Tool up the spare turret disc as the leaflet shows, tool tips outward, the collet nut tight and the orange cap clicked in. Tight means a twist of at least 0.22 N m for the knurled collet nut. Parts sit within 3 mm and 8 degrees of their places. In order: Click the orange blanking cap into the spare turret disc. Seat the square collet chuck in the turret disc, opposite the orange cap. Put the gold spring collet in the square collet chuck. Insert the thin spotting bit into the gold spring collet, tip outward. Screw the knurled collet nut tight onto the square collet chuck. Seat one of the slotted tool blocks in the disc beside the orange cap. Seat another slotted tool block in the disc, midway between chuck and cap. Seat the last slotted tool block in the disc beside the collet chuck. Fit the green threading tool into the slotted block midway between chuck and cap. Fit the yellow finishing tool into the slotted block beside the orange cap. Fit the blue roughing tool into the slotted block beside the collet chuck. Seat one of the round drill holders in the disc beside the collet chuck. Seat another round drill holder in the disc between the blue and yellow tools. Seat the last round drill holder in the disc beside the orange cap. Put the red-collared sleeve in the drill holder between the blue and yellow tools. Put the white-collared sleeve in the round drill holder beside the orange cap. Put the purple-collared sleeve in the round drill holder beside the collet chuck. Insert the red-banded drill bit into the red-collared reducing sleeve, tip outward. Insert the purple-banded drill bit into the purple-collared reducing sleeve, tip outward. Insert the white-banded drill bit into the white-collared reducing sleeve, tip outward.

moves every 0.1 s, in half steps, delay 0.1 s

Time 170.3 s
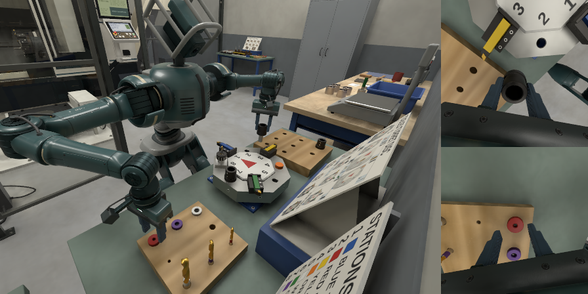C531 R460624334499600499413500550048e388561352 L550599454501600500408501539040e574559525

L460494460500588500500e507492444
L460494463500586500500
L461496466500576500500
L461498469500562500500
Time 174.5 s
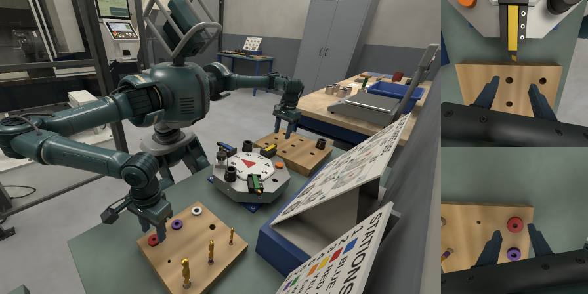C531 R460624334500600499413500550048e388561352 L577603452500600500443500582054e574562525

L615510533500470500500
L616510531501472498500
L616510531500472497500e501492498
L616510531500472497500
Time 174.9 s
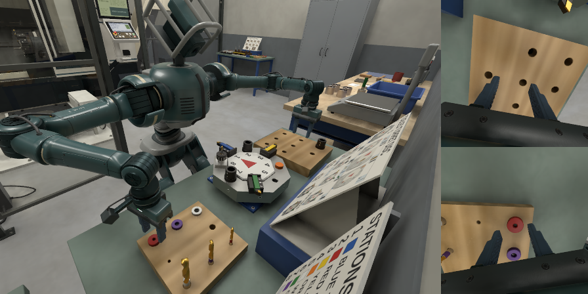C531 R460624334500600499413500550048e388561352 L601605460500600500427500568054e573563529

L613508531500472497500
L601510527501476498500
L583512521500482500500
L560512512500490497500
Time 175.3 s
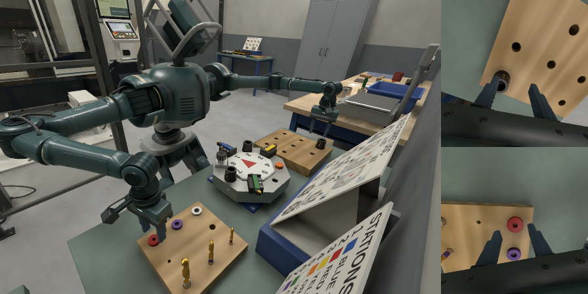C531 R460624334499600499413500550048e388561352 L626607468499600499414500552054e575562522

L538512507500496497500
L520512503
L510510500
L502506497
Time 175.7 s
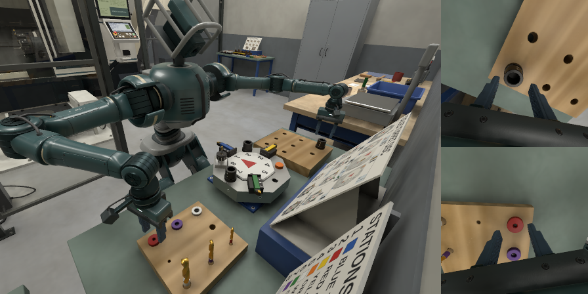C531 R460624334499600499413500550048e388561352 L631610469500600499414500550054e575563519

hold
hold
hold
L502516501
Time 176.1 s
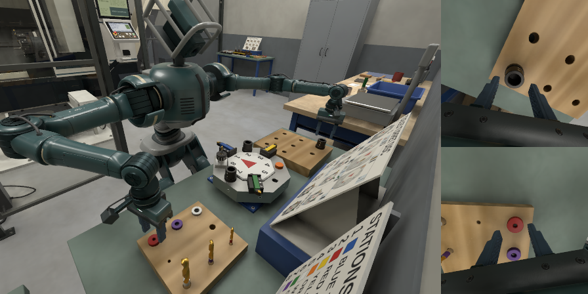C531 R460624334499600499413500550048e388561352 L631610469500600499414501550054e575563519

L502532501
L500542500
L500540500
L500534500
